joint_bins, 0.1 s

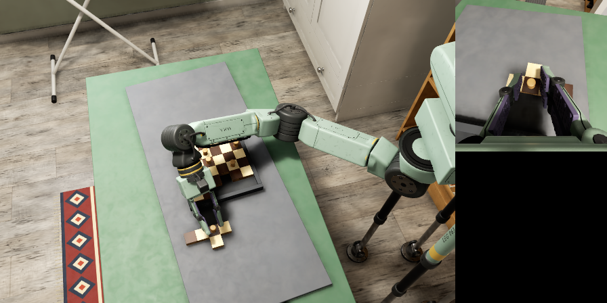R joints 40 81 -63 74 -61 103 -71, 760 84 60, -29 64 -71, 91 42 0, 30. Torso joints 581. Base. Camera 736 594 1163, -2 -55 -83, -100 5 -1

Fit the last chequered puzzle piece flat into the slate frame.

128 128 128 128 128 128 128 63 128 128 128 128
